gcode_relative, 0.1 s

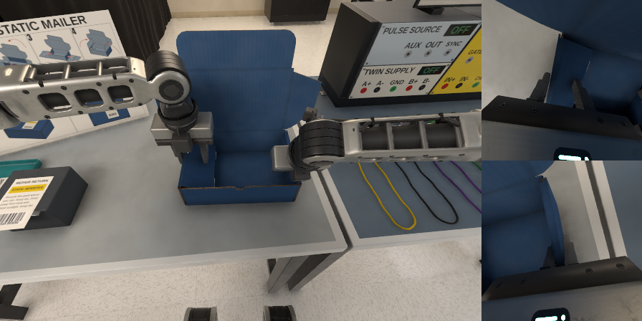R 439 -125 23, 47 1 -88, 2 -100 0, 10. L 439 105 65, 9 0 -100, 2 -100 0, 44. Base. Head -1 50. Camera 116 -1 433, 65 -1 -76, -2 -100 0

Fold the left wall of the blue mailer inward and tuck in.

T1 G91 G1 X0.0 Y0.0 Z0.0 A0.0 B0.0 C0.0 S9.0
T2 G91 G1 X-0.3 Y1.9 Z-7.3 A-0.1 B-3.5 C0.0 S36.1
